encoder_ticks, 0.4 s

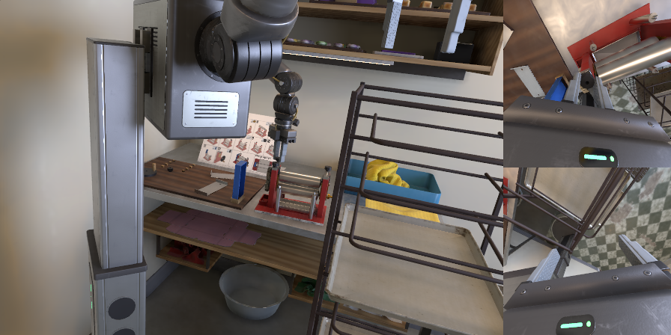R joints 8 139 21 125 -77 56 138, 300 -414 1450, 0 0 -100, 0 -100 0, 110. L joints 96 33 -125 97 -58 1 -18, 521 289 1015, 0 0 -100, 17 -99 0, 24. Torso joints 925. Base. Camera -226 -862 1423, 46 83 -32, 89 -45 10
2143,3635,2288,3468,1173,2683,3616,110,3136,2428,625,3152,1392,2058,1845,24,925,0,0,2048

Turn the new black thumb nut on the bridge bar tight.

2144,3636,2287,3465,1170,2685,3612,110,3145,2423,610,3156,1402,2061,1207,0,924,0,0,2048
